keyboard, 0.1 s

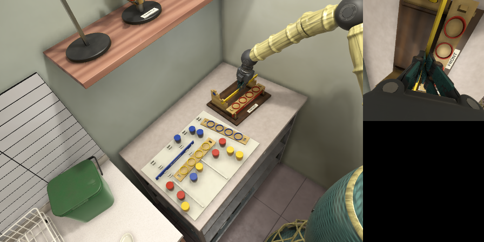R 199 985 1008, -12 98 14, 63 19 -75, 4. Base. Camera 1123, -13 77 62, 99 16 0

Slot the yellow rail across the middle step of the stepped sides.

> x4
